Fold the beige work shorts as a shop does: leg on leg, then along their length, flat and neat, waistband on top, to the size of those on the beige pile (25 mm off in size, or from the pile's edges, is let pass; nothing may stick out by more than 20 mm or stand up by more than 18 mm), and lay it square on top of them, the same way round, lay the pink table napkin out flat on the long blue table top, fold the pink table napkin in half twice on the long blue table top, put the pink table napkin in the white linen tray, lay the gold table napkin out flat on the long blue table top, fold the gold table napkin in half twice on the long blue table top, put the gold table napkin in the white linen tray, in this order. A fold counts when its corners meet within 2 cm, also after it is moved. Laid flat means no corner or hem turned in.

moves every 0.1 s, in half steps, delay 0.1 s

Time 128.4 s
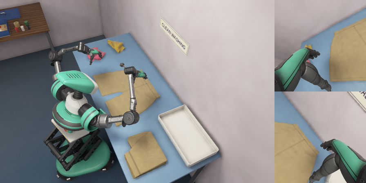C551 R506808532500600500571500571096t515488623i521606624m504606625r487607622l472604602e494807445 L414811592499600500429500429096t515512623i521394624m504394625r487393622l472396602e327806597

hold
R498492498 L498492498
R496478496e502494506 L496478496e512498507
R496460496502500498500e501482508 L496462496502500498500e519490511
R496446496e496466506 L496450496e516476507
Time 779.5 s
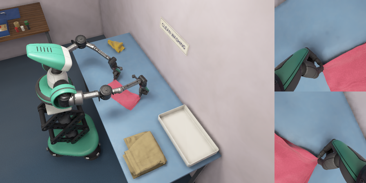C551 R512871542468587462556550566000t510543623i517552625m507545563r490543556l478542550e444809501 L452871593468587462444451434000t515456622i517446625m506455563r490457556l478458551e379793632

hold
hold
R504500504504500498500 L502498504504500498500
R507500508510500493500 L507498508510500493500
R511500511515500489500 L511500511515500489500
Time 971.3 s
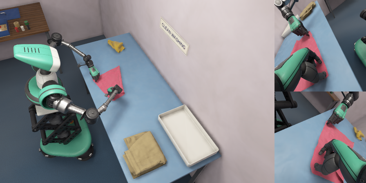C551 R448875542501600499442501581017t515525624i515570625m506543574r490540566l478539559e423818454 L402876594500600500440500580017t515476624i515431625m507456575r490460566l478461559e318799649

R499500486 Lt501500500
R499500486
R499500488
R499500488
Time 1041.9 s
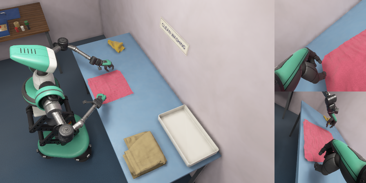C551 R427862518501598521506479598017t515524624i515569625m506544574r490540566l478540559e390803412 L440862616520597511413523457017t515476624i515430625m506457574r490460566l479461560e334806640

L551510513500476498500
L543510511500478500500
L533508510502484500500
L522504507502488498500
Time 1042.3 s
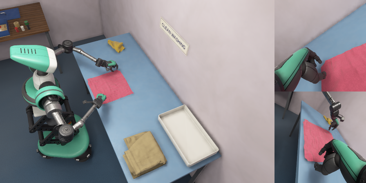C551 R427862518501598521506479598017t515524624i515569625m506544574r490540566l478540559e390803412 L451865619519597514422523442017t515476624i515430625m506457574r490460566l479461560e346808634

L512502503
hold
L500500500500500500500
hold
B499500500
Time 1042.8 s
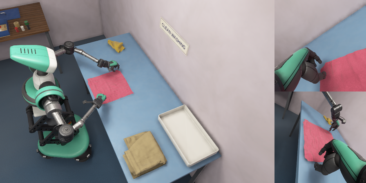C551 R427862518501598521506479598017t515524624i515569625m506544574r490540566l478540559e390803412 L454866620519597516426524438017t515476624i515430625m506457574r490460566l479461560e349809631

B491500500
L498498500 B476500500
B461500499
B450500499
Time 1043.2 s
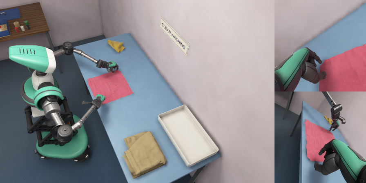C551 R422863516500598521506479598017t515524624i515569625m506544574r490540566l478540559e386804410 L449867618518597515425523438017t515476624i515430625m506457574r490460566l479461560e345809629

B445500499
B446500500
B455500499
R504502502 B470500499
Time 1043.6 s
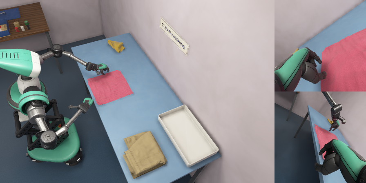C551 R402861507501598521506479598017t515524624i515569625m506544574r490540566l478540559e366803400 L430865608519597516426525438017t515476624i515430625m506457574r490460566l479461560e325809620

B487500500
hold
hold
hold
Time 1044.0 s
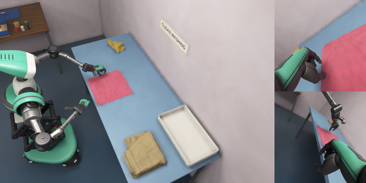C551 R396862504501598521506479598017t515524624i515569625m506544574r490540566l478540559e359803397 L423866605519597516425524438017t515476624i515430625m506457574r490460566l479461560e318809617

hold
hold
hold
hold
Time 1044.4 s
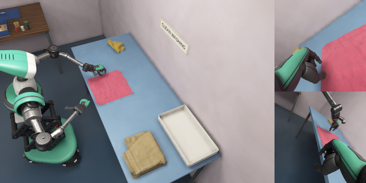C551 R395862504501598521506479598017t515524624i515569625m506544574r490540566l478540559e359803397 L423865605519597516426525438017t515476624i515430625m506457574r490460566l479461560e318809617

hold
hold
hold
R504498504500504500500 L496498498
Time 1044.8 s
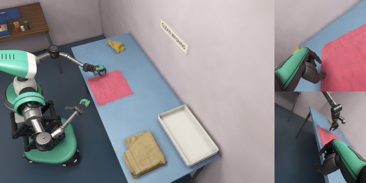C551 R396862504501598521506479598017t515524624i515569625m506544574r490540566l478540559e359803397 L423866605519597516425524438017t515476624i515430625m506457574r490460566l479461560e318809617

R513500509500508500500 L494500498500502500500
R519500515500514500500 L490500499500504500500
R525500518502520500500 L486500499500506500500
R529498522502524498500 L482498497500506500500
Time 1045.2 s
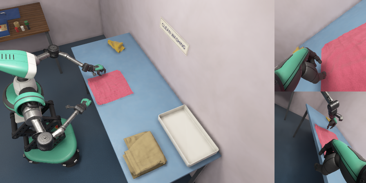C551 R399862506502598521513479597017t515524624i515569625m506544574r490540566l478540559e360805398 L422866605519597515424524439017t515476624i515430625m506457574r490460566l479461560e317809618

R534500524500526498500 L480498497500506500500
R536500526500528498500 L480498497500506500500
R536500526502530498500 L480500495500506500500
R534498526502530498500 L482500495500508500500
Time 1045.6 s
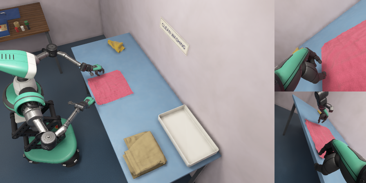C551 R406862511507598521532478592017t515524624i515569625m506544574r490540566l478540559e364808401 L418865604520597515422525443017t515476624i515430625m506457574r490460566l479461560e313809621

R532498524502528498500 L482498497500508500500
R530498524502528498500 L482498497500506500500
R530500524500530500500 L482498497500506498500
R529500522500530500500 L484500497500508498500
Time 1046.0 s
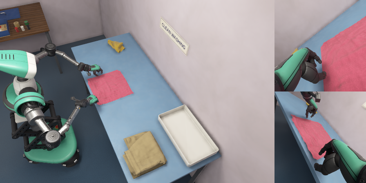C551 R413862516512597520550477584017t515524624i515569625m506544574r490540566l478540559e368812406 L414865603521597514419525447017t515476624i515430625m506457574r490460566l479461560e309809623

R527500520502528498500 L484500497500508500500
R525500518502528498500 L484498497500506500500
R523500519502528498500 L486498497500506500500
R521500519502530498500 L486500497500506500500
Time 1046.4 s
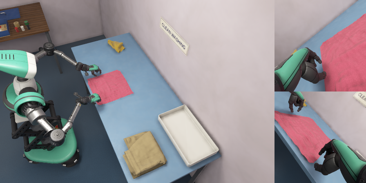C551 R419862520516597518566476571017t515524624i515569625m506544574r490540566l478540559e372817411 L410865603522597513417526451017t515476624i515430625m506457574r490460566l479461560e305808625

R521500517500530498500 L486500497500506500500
R519500515500528498500e518516533 L486498497500508500500
R515500513500528498500 L488498497500508500500
R513500511500528498500 L488498497500506500500
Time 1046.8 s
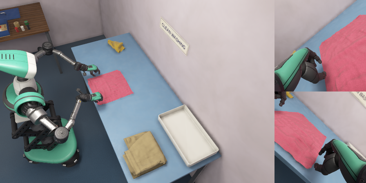C551 R424862523521597514579475556017t515524624i515569625m506544574r490540566l478540559e376822418 L408865602523597512414526456017t515476624i515430625m506457574r490460566l479461560e302808627

R513504511502526500500 L488502495500506500500
R519512517500520500500 L477508491500506500500e484496507
R525524522500512500500 L467516488e480498507
R523536521 L467526488
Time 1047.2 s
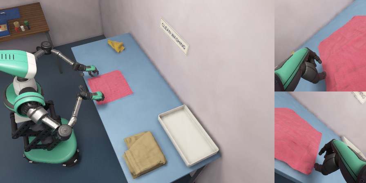C551 R427864526523597511587475542017t515524624i515569625m506544574r490540566l478540559e379826425 L404866601523597511412526459017t515476624i515430625m506457574r490460566l479461560e299808628

R517542515500502498500 L475534488
R510538507 L483532491
R504528504 L492522495
R502516500 L496510498
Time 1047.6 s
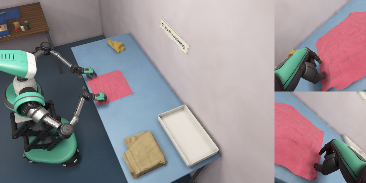C551 R431872529524597511588474540017t515524624i515569625m506544574r490540566l478540559e379830430 L399873599523597511412526459017t515476624i515430625m506457574r490460566l479461560e296810628

L498504498
hold
R498498498
hold
hold
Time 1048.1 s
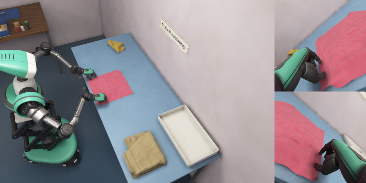C551 R431874529524597511588474541017t515524624i515569625m506544574r490540566l478540559e379831430 L399874598523597511412526459017t515476624i515430625m506457574r490460566l479461560e296811628

R500500500 L500500500
R500502500 L500502500
hold
R500502500 L500502500
R500502500 L500502500
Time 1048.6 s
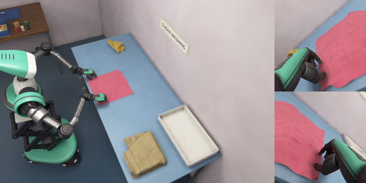C551 R431874529524597511588474541017t515524624i515569625m506544574r490540566l478540559e379831430 L399874598523597511412526459017t515476624i515430625m506457574r490460566l479461560e296811628

L500502500
hold
hold
R498500500 L498500500
R494500496 L494502498
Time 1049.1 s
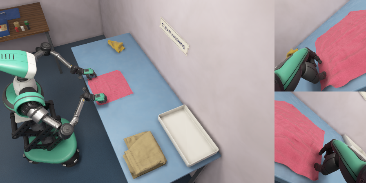C551 R431874529524597511588474541017t515524624i515569625m506544574r490540566l478540559e379831430 L399874598523597511412526459017t515476624i515430625m506457574r490460566l479461560e296811628

R490502495 L488502495
R488502493 L486502493
R486502493 L486502493
R486502493 L486504495t500502501
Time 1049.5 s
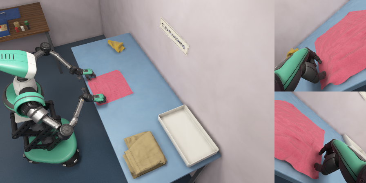C551 R429875528524597511588474540017t515525624i515569625m506544574r490540566l478540559e378831429 L397875597523597511412526459016t515474624i515430625m506457574r490460566l479461560e295811629

R486500495 L486502495t500503501
R488502493 L484502495
R488502493 L486504495t500505501
R486502493t500498501 L486504493
